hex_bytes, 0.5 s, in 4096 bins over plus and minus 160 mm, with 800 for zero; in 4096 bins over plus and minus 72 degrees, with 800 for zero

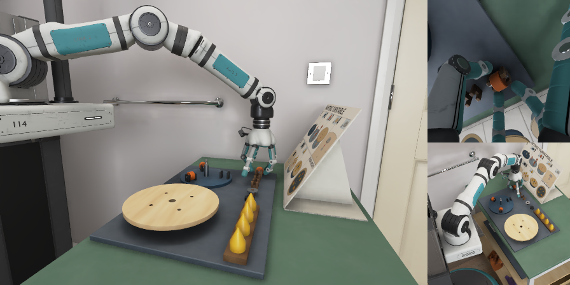R 166 252 795, 0 100 0, 95 0 -30, 40, tips 0 -28 146, 111 -36 130, 16 23 146, -17 23 147, -111 -36 130. Base. Camera 288, 0 19 98, 100 0 0

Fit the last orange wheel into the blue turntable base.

800800800800800800DA680085C8008008008007C47AB80283C7AB802800800800800800800
